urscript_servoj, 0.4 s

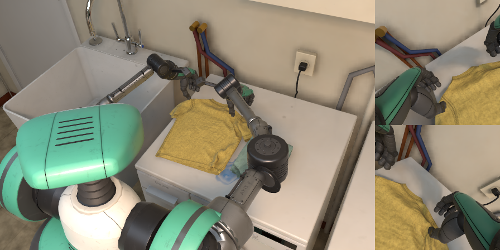R joints 96 12 -95 59 -119 59 -125, 690 -10 906, 2 0 -100, 100 6 2, 36, tips 15 21 125, 21 72 125, 4 72 126, -13 72 121, -28 74 109. L joints 68 29 -46 68 49 -65 24, 700 174 908, 1 -18 -98, -100 7 -2, 35, tips 15 -22 124, 21 -72 125, 4 -72 125, -13 -73 122, -28 -74 109. Torso joints 232. Base. Camera -197 -417 1831, 57 40 -71, 50 -86 -9
servoj([1.6701, 0.2058, -1.6662, 1.0375, -2.0829, 1.0233, -2.1876]) # right
rq_move(159) # right
set_thumb([0.015, 0.021, 0.125]) # right
set_index([0.021, 0.072, 0.125]) # right
set_middle([0.004, 0.072, 0.126]) # right
set_ring([-0.013, 0.072, 0.121]) # right
set_little([-0.028, 0.074, 0.109]) # right
servoj([1.1874, 0.4987, -0.7957, 1.1820, 0.8559, -1.1300, 0.4179]) # left
rq_move(161) # left
set_thumb([0.015, -0.022, 0.124]) # left
set_index([0.021, -0.072, 0.125]) # left
set_middle([0.004, -0.072, 0.125]) # left
set_ring([-0.013, -0.073, 0.122]) # left
set_little([-0.028, -0.074, 0.109]) # left
set_torso([0.232])
set_base([0.000, 0.000, 0.0000])

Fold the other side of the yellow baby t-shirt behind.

servoj([1.7089, 0.2644, -1.6376, 1.1058, -2.0306, 1.0345, -2.2800]) # right
servoj([1.2190, 0.5274, -0.7762, 1.2311, 0.9513, -1.1929, 0.2574]) # left
rq_move(159) # left
set_ring([-0.013, -0.073, 0.121]) # left
set_base([0.000, 0.000, -0.0001])
